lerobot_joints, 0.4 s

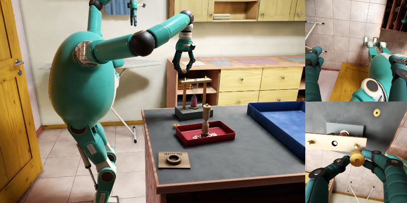R joints 92 75 -57 97 102 -105 -150, 464 -293 1105, 1 0 -100, -96 -26 -1, 20, tips 0 -19 145, 12 18 146, -12 20 146. L joints 17 138 25 96 -36 107 -62, 289 331 1297, 0 0 -100, 0 -100 0, 126, tips 0 75 145, 12 -74 147, -12 -74 147. Torso joints 476. Base. Camera 127 -1403 1355, 15 93 -34, 99 -16 -1
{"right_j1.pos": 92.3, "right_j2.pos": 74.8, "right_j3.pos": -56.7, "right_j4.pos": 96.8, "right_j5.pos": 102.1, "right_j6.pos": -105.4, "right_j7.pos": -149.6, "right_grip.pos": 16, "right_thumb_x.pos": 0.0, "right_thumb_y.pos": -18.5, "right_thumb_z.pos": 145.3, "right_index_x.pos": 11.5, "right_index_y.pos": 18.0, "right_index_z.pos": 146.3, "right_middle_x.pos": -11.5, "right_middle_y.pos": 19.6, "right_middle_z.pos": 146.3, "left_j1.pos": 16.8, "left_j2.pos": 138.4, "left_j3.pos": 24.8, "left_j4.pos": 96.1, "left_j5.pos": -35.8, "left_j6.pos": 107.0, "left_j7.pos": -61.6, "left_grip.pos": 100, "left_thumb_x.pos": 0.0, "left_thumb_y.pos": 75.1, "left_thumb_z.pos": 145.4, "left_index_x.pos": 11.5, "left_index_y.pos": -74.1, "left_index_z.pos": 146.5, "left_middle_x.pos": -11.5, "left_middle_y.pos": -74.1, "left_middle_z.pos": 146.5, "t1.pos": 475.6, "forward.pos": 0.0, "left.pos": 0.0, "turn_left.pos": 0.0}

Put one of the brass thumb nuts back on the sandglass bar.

{"right_j1.pos": 90.0, "right_j2.pos": 75.6, "right_j3.pos": -56.5, "right_j4.pos": 95.7, "right_j5.pos": 100.6, "right_j6.pos": -104.3, "right_j7.pos": -159.3, "right_grip.pos": 4, "right_thumb_x.pos": 0.0, "right_thumb_y.pos": -8.5, "right_thumb_z.pos": 141.3, "right_index_x.pos": 11.5, "right_index_y.pos": 9.4, "right_index_z.pos": 143.4, "right_middle_x.pos": -11.5, "right_middle_y.pos": 10.1, "right_middle_z.pos": 143.4, "left_j1.pos": 16.8, "left_j2.pos": 138.3, "left_j3.pos": 24.7, "left_j4.pos": 96.1, "left_j5.pos": -35.8, "left_j6.pos": 107.0, "left_j7.pos": -61.7, "left_grip.pos": 100, "left_thumb_x.pos": 0.0, "left_thumb_y.pos": 75.1, "left_thumb_z.pos": 145.4, "left_index_x.pos": 11.5, "left_index_y.pos": -74.1, "left_index_z.pos": 146.5, "left_middle_x.pos": -11.5, "left_middle_y.pos": -74.1, "left_middle_z.pos": 146.5, "t1.pos": 475.6, "forward.pos": 0.0, "left.pos": 0.1, "turn_left.pos": 0.0}
